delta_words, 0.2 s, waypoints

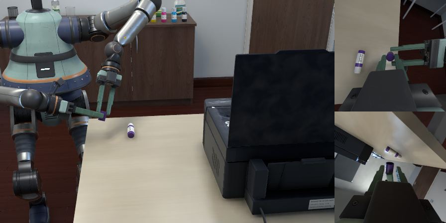R -237 593 1290, 90 36 25, -39 38 84, 35. L -221 581 1303, -12 76 -63, -90 -36 -25, 24. Camera 680, 0 41 91, 100 0 0

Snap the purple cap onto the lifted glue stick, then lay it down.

R right 6 down 3 away 2 tipaway 0 L right 0 close 24
